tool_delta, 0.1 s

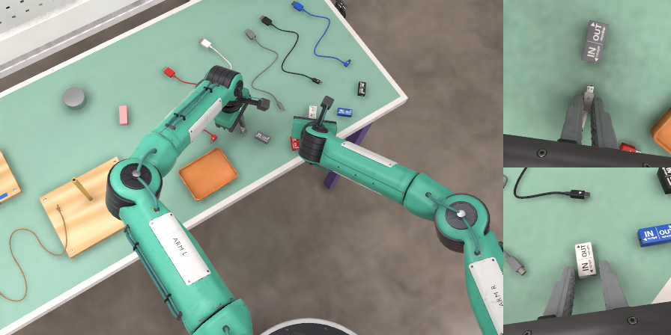R 213 1293 620, 10 73 68, 99 0 -14, 28. L 14 1297 594, 19 98 -9, -45 1 -89, 10. Camera 2162, 3 94 34, 100 -4 0

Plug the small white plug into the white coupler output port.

R501500501500500500506 L500500500500500500490
